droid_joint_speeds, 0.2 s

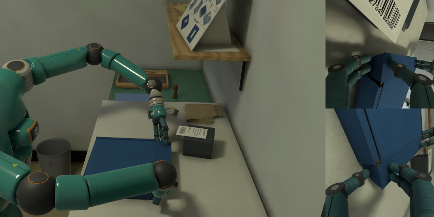R joints 89 55 -69 65 131 -67 -58, 607 -121 50, 0 72 -70, 25 68 69, 36, tips 0 -28 145, 12 25 147, -12 25 147. L joints 101 66 -94 79 -36 43 -64, 615 147 47, 21 -68 -71, 20 -68 71, 33, tips 0 26 146, 12 -25 147, -12 -25 146. Torso joints 449. Base. Camera 595 -1053 765, 1 90 -43, 100 1 4

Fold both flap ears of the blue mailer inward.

[0.00, 0.00, 0.00, 0.00, 0.00, 0.00, 0.00, 0.73, 0.000, 0.000, 0.000, 0.000, 0.000, 0.000, 0.000, 0.000, 0.000, 0.00, 0.00, 0.00, 0.00, 0.00, 0.00, 0.00, 0.75, 0.000, 0.000, 0.000, 0.000, 0.000, 0.000, 0.000, 0.000, 0.000, 0.000, 0.000, 0.000, 0.00]
